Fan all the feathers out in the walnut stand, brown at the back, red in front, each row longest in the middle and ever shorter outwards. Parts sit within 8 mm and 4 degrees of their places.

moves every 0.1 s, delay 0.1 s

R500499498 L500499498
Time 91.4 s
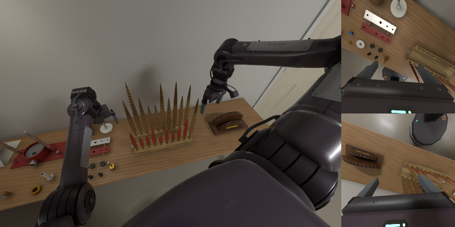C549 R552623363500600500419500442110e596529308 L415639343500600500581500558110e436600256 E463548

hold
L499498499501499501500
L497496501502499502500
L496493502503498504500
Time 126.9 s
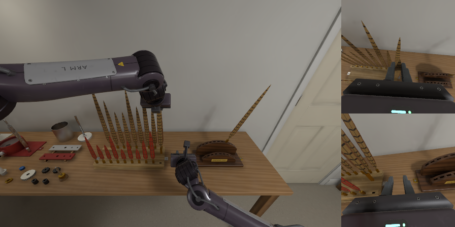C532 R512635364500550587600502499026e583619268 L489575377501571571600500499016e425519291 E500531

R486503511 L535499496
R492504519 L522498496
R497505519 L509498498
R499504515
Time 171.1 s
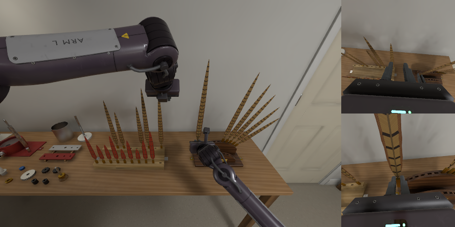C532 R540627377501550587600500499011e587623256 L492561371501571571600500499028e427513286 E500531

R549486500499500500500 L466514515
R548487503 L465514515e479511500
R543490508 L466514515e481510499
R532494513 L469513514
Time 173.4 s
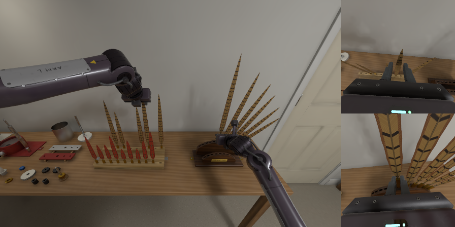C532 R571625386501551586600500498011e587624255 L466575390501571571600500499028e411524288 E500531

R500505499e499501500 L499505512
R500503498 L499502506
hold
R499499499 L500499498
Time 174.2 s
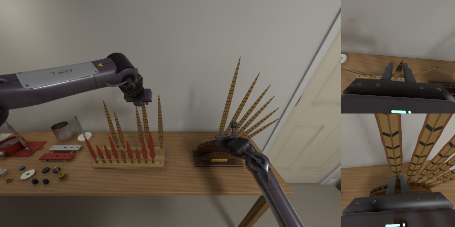C532 R571628386501551586600500498011e586625254 L466577395501571571600500499028e414525291 E500531

R499510498
R499508498
R499506499
R499503499500500500510
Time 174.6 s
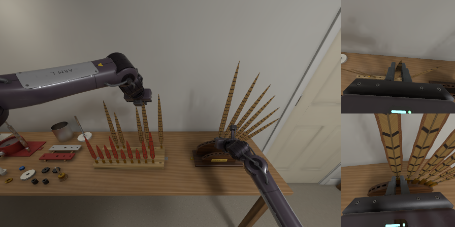C532 R571632386501551586600500498011e587625252 L465577395501571571600500499015e414525291 E500531

R499502499500500500504
hold
hold
hold
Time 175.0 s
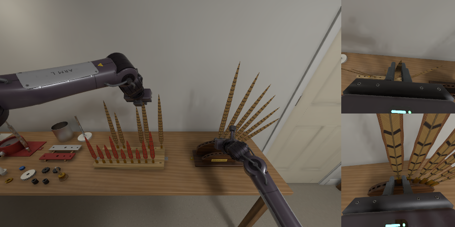C532 R570632386501550586600500498021e587625252 L465577395501571571600500499015e415525291 E500531

hold
R501498498 L500498498
R500496491 L500492498
R498495484 L499484498
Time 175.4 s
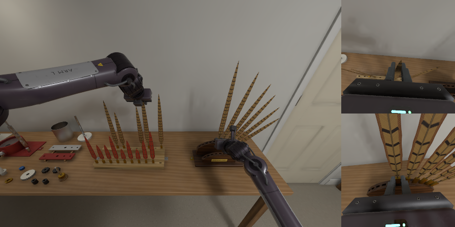C532 R571632385502551586600500498015e587625252 L465577395501571571600500499015e414525291 E500531

R494493477e500504485 L500476497e507490497
R488494473500500500511e499505483 L500472495e507488496
R474497477e499503489 L499475485e500490493
R460501485e498502498 L500483476e492492490
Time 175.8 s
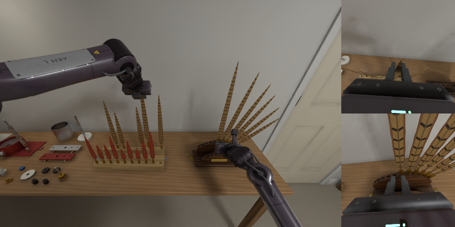C532 R567631376502551586600500498015e587627245 L466567394501571571600500499015e416521289 E500531

R452503489e498500506 L507490472
R449503489e499498511 L518495473
R450503489e499496516 L533497479
R450503489501499500500e498494522 L545498485
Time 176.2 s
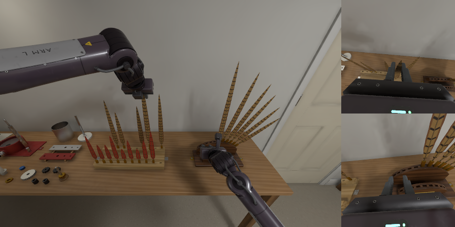C532 R546632371501551586600500498026e588627246 L471563383501571571600500499015e414518285 E500531

R451503489e501489530 L550498489
R451504489 L550498489
R449503489e491486539 L548498489
R449504489e485485540 L544498490
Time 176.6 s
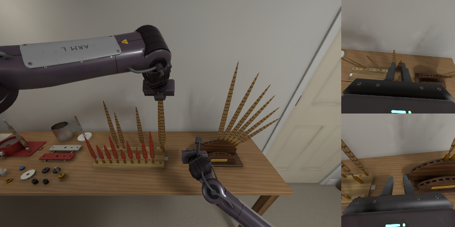C532 R524634367501550586600500499026e588622257 L492563378501571571600500499015e428515288 E500531

R456503492e479489533 L532498492
R464504497e476496522 L520499494
R477505508e477503510 L509499497
R489505517e481506502 L502499498
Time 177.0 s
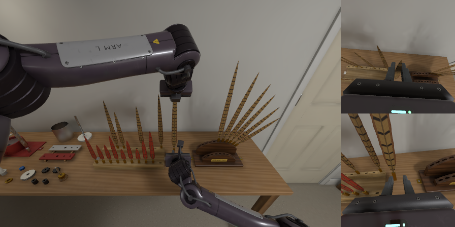C532 R507635366501550587600500499026e581617272 L505562375501571571600500499015e440514289 E500531

R496505518500500500500e486506499
R499504515e489505499
R500501508
hold
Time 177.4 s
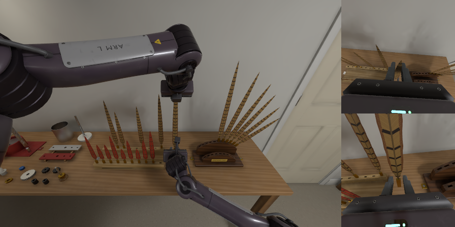C532 R506638374501550586600500498026e574619273 L506562375501571571600500499015e441514289 E500531

hold
hold
R500500499500500500481 L499499499
hold
hold
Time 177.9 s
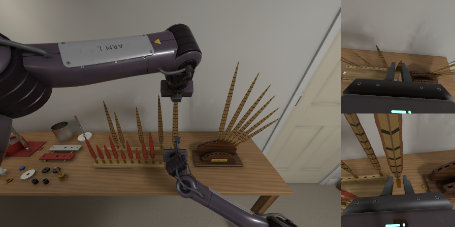C532 R506638374501550586600500499026e574619273 L506562375501571571600500499015e441514289 E500531

hold
hold
hold
hold
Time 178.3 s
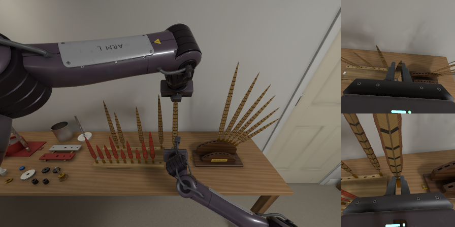C532 R506638374501550586600500499011e574619272 L505562375501571571600500499015e441514289 E500531

hold
L499499499500500500513
R499499499501500500504
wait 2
R501498500 L500499497
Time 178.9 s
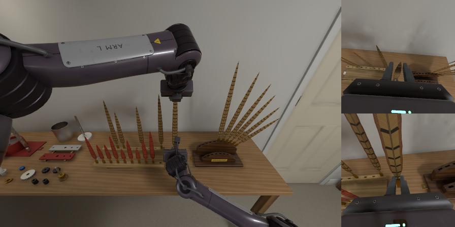C532 R505638374501550587600500499011e574619273 L505562375501571571600500499028e441514289 E500531

R501497505500500499500 L500499494
R504495510 L500499490
R514492509500500498500 L499498483
R526490505500500498500 L498498479
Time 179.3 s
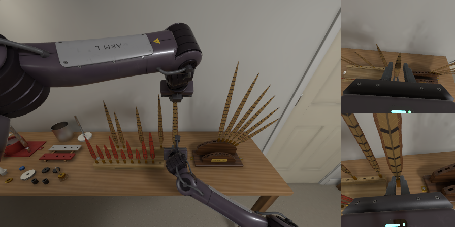C532 R506637376502550587600499499011e574619273 L506562373501571571600500499028e440514289 E500531

R539487500500500497500 L497500482
R547485497500500497500e523505479 L494503489
R551485497500500497500 L489509501
R551485498499500497500 L484513511
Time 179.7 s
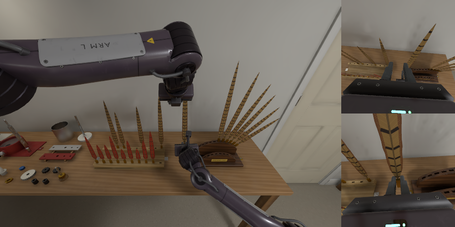C532 R522632377504550587600495499011e583619267 L504562366501571571600500499028e436513288 E500531

R550485499499500496500 L480517518e488509505
R549485499500500496500 L477519520e487510506
R549483501500501497500e504506482 L476519520e486512507
R548483504500501497500e498506488 L476519520e487513507
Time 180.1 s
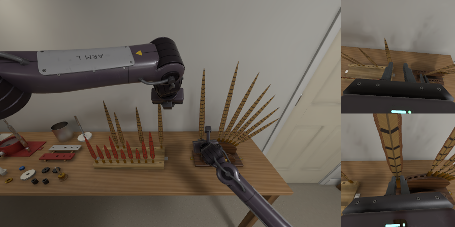C532 R544626377506550586600490499011e590621256 L496570374501571570600500499028e431516290 E500531

R537487509500500497500e495504499 L479518519
R526492515 L482515516
R514498519 L486510511
R505505518 L491506506
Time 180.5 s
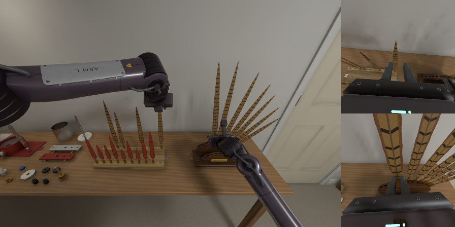C532 R561620381508551586599487499011e589623254 L487577383501571570600500499028e426521292 E500531

R501508510
R501508502 L499499499
R501504499
hold
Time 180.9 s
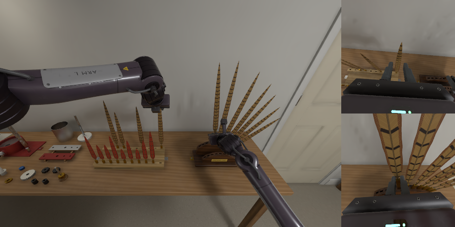C532 R563624386508550586599487499011e589622257 L485579384501571570600500499028e425522292 E500531

hold
hold
hold
hold
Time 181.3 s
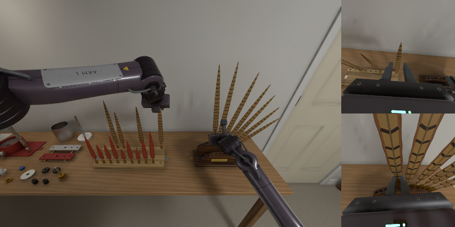C532 R563624386508550586599487499011e589622257 L485579384501571571600500499028e425522292 E500531

R498498498 L499499498
hold
hold
hold
R500500501 L499502505
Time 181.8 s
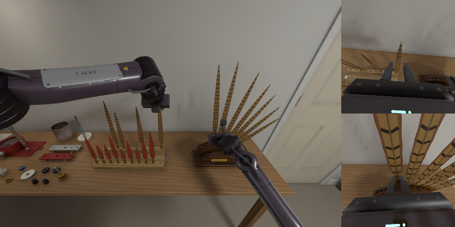C532 R563624386508550586599487499011e589622257 L485579384501571571600500499028e424522292 E500531

R500501502 L499504511
R500502502 L499507516
R500503500 L499508517
R500505499 L499507516
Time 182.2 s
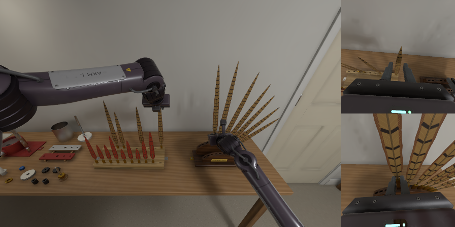C532 R563625387508550586599487499011e589622258 L485581389501571570600500499028e427524294 E500531

R500506498 L499505512
R500506498 L499502506
hold
hold
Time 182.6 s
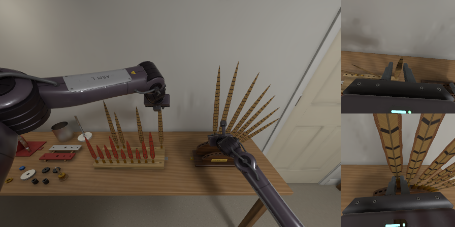C532 R563626387508549587599487498011e590621257 L486584395501571571600500499028e430527297 E500531

hold
hold
R499500499
R499496499e493501505
R499495498
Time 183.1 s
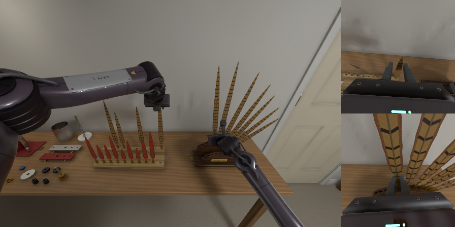C532 R563626387508550586599486498011e590621257 L485584395501571571600500499028e429527297 E500531

R498496496
R499499496
R500501498
R501505499
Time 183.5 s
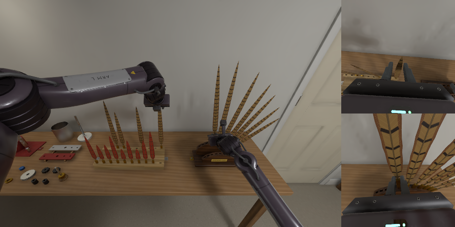C532 R563625386508550586599487499011e588622257 L485584395501571571600500499028e429527296 E500531

R501508499
hold
hold
R499499499
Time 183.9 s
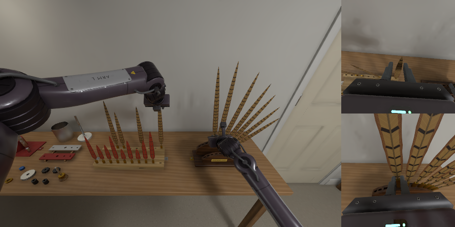C532 R564628386508550586599487499011e589622256 L485584395501571571600500499028e429527296 E500531

hold
R499500499 L499499498500500500484
R500503498
R500507497
R500509497
R500510498
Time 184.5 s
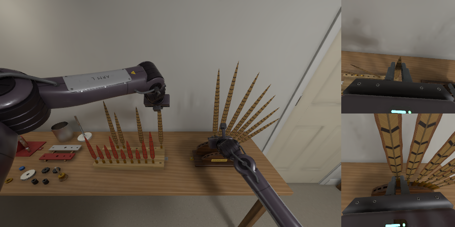C532 R564630386508550586599487498011e590622255 L485584395501571570600500499016e429527296 E500531

R499507498
R499503498499500500510
R498501498499500499504
hold
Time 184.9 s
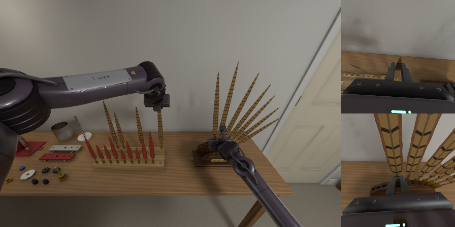C532 R564632386508550586599486498011e590622255 L485584395501571570600500499016e429527296 E500531

R499501498500500500500
hold
hold
R499497498 L499498499
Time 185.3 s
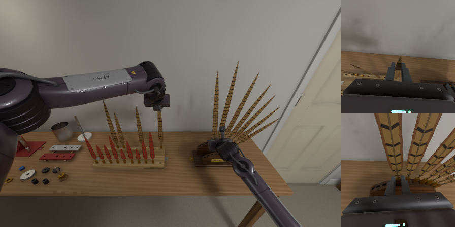C532 R564633386509550586599486498015e591622254 L485584395501571570600500499016e429527296 E500531

R499496491 L499492499
R498495483e501504490 L499483498e505493497
R492494475 L499475497e505490495
R484494472500500501511 L499470494e504490495
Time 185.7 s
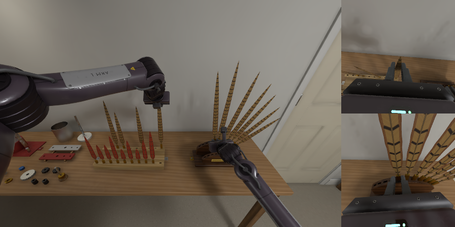C532 R563631381508550586599486498015e591622251 L485579395501571570600500499016e430525295 E500531

R470498477500500502500 L499476483e497489493
R456502484500500503500 L502484472e491489490
R448503488500500503500 L510491468
R446503488500500503500e496494524 L522495469
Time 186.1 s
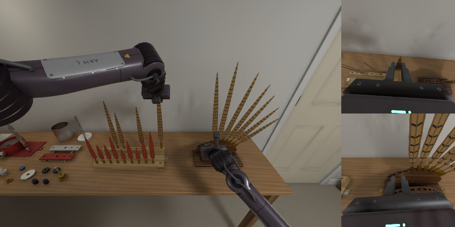C532 R548631372507550586599490498015e592623249 L486570387501571571600500499016e428520292 E500531

R448504487501500504500e497490528 L535496474500500500500
R449505487501500504500 L542496479
R448505487500500504500 L534497485
R447504487500499503500 L521498491
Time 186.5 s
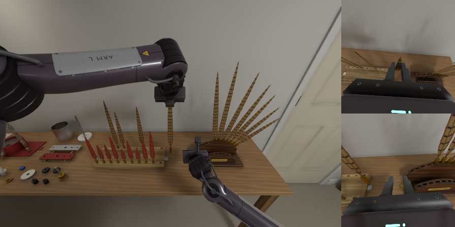C532 R525633368504550587600495498026e590619260 L501569376501571571600500498016e435517291 E500531

R451503490500499503500 L508498496
R459503496e472501518
R473504507500500502500 L499499498
R488505517
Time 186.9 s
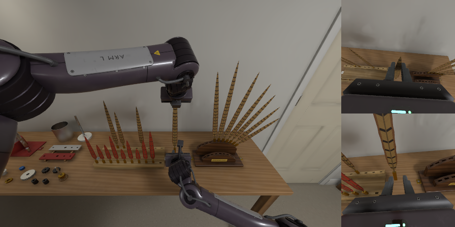C532 R507635366501550587600499499026e580617272 L505568375501571571600500499016e440516291 E500531

R497506518
R500504515
R500501508
hold
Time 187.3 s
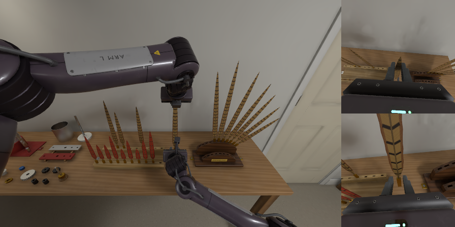C532 R505637373501550587600500498026e574619272 L505568375501571571600500499016e440516291 E500531

R499499499
hold
R500499499500500500481
hold
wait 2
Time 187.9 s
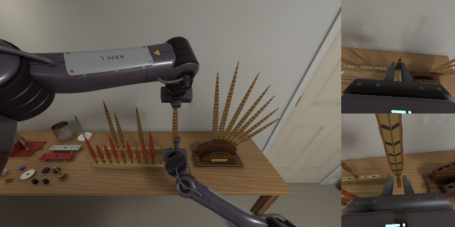C532 R505637374501550586600500499018e574620272 L505568375501571571600500499016e440516291 E500531

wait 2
L499500499500500500512
R499499499500500500504
hold
L500499498
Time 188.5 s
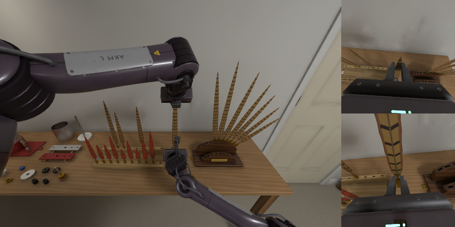C532 R505638374501550586600500499011e574620272 L505568375501571571600500499020e440516291 E500531

R500499500 L500499497
R501497505501500499500 L500498491
R503495510501500497500 L499498484e495495496
R508493509500500497500 L495497478
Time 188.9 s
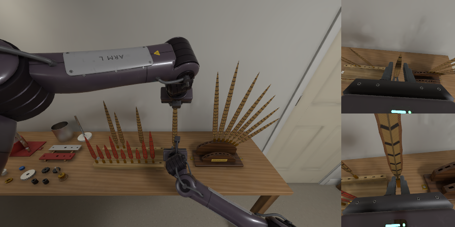C532 R505637375501550587600500499011e573619273 L505568373501571571600500498028e439516291 E500531

R516492506500500497500 L490499476
R525491502500500496500 L478502486
R531490500500500495500 L465506499
R533489500500500495500 L456509508e463508497
